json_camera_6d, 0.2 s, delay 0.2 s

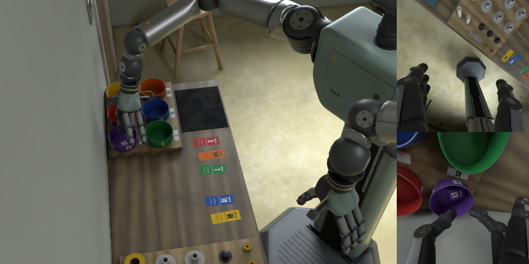R -247 -8 1704, -16 86 48, 54 48 -69, 22, tips 0 -21 145, 23 97 134, 0 19 147, -23 102 130. L 290 201 1152, 0 67 74, -65 -57 51, 126, tips 0 76 145, 23 -74 147, 0 -74 147, -23 -74 147. Base. Camera 2172, 0 -67 -74
{"right": {"position": [-0.247, -0.008, 1.704], "rotation": [0.828, -0.142, 0.542, 0.536, 0.483, -0.692], "gripper": 0.022, "thumb": [0.000, -0.021, 0.145], "index": [0.023, 0.097, 0.134], "middle": [0.000, 0.019, 0.147], "ring": [-0.023, 0.102, 0.130]}, "left": {"position": [0.290, 0.201, 1.152], "rotation": [-0.763, 0.481, -0.432, -0.647, -0.567, 0.510], "gripper": 0.126, "thumb": [0.000, 0.076, 0.145], "index": [0.023, -0.074, 0.147], "middle": [0.000, -0.074, 0.147], "ring": [-0.023, -0.074, 0.147]}, "base": [0.000, 0.000, 0.000]}

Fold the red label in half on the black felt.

{"right": {"position": [-0.247, -0.012, 1.700], "rotation": [0.828, -0.144, 0.542, 0.537, 0.482, -0.692], "gripper": 0.023, "thumb": [0.000, -0.021, 0.145], "index": [0.023, 0.103, 0.128], "middle": [0.000, 0.020, 0.147], "ring": [-0.023, 0.103, 0.129]}, "left": {"position": [0.290, 0.201, 1.152], "rotation": [-0.763, 0.481, -0.432, -0.647, -0.568, 0.510], "gripper": 0.126, "thumb": [0.000, 0.076, 0.145], "index": [0.023, -0.074, 0.147], "middle": [0.000, -0.074, 0.147], "ring": [-0.023, -0.074, 0.147]}, "base": [0.000, 0.000, 0.000]}
